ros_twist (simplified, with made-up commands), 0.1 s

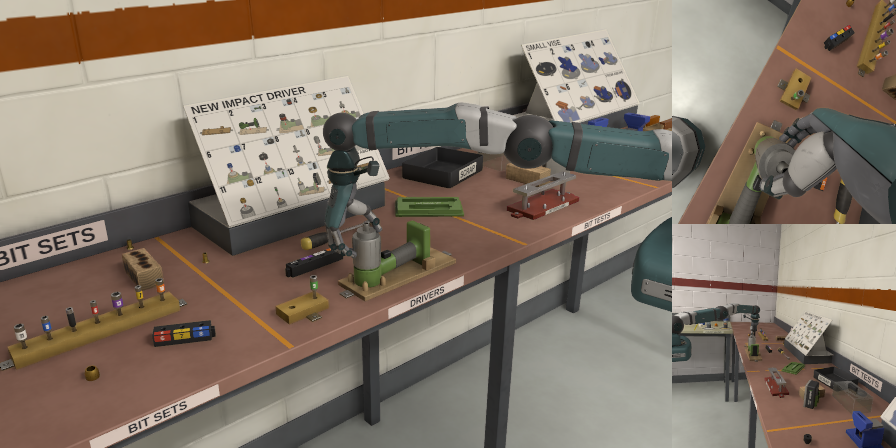R 644 300 117, -29 -53 -80, 37 70 -60, 59, tips 16 11 124, 21 85 126, 4 86 125. Base. Camera -165 1241 690, 63 -67 -40, -74 -67 -4

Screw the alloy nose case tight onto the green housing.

twist: {linear: {x: 0.012, y: -0.009, z: -0.004}, angular: {x: -0.01, y: -0.01, z: -2.09}}
gripper: {position: 0.044}
thumb: {thumb_x: -0.005, thumb_y: 0.012, thumb_z: -0.006}
index: {index_x: 0.000, index_y: 0.000, index_z: 0.000}
middle: {middle_x: 0.000, middle_y: 0.000, middle_z: 0.000}
cmd_vel: {linear: {x: 0.000, y: 0.000}, angular: {z: 0.00}}
